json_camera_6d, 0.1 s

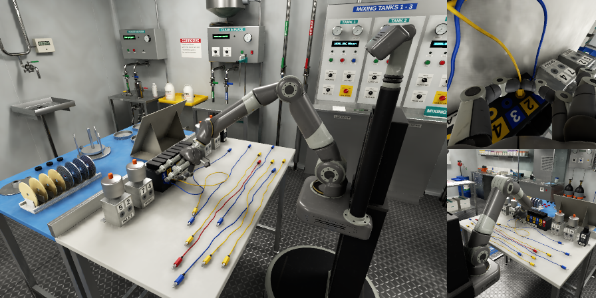R -215 143 1158, -54 84 -1, -40 -26 -88, 0, tips 0 -14 158, 30 110 168, 0 8 161, -30 110 168. Base. Camera 668, -2 -91 -42
{"arm": {"position": [-0.215, 0.143, 1.158], "rotation": [0.744, 0.472, -0.473, -0.395, -0.259, -0.881], "gripper": 0.000, "thumb": [0.000, -0.014, 0.158], "index": [0.030, 0.110, 0.168], "middle": [0.000, 0.008, 0.161], "ring": [-0.030, 0.110, 0.168]}, "base": [0.000, 0.000, 0.000]}

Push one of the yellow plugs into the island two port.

{"arm": {"position": [-0.218, 0.142, 1.160], "rotation": [0.739, 0.475, -0.479, -0.401, -0.261, -0.878], "gripper": 0.001, "thumb": [0.000, -0.012, 0.157], "index": [0.030, 0.109, 0.169], "middle": [0.000, 0.003, 0.158], "ring": [-0.030, 0.109, 0.169]}, "base": [0.000, 0.000, 0.000]}
